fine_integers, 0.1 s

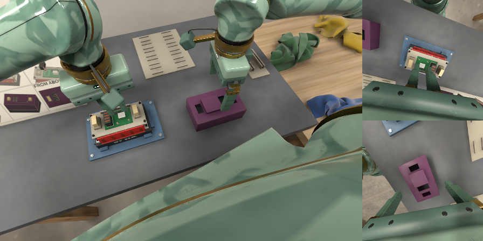R 321 -254 116, 0 0 -100, 94 -34 0, 110. L 375 -5 131, 1 0 -100, 9 100 0, 18. Base. Head -29 62. Camera 116 -32 472, 41 -22 -88, -48 -88 0
32055,-25382,11561,25672,18073,-82,10986,37537,-453,13125,1426,31278,-47,1790,0,0,0,-5013,10826

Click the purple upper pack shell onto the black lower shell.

31710,-24482,10464,24091,20137,-94,11000,36204,6314,12867,-953,31417,62,1790,2,2,2,-5008,10824
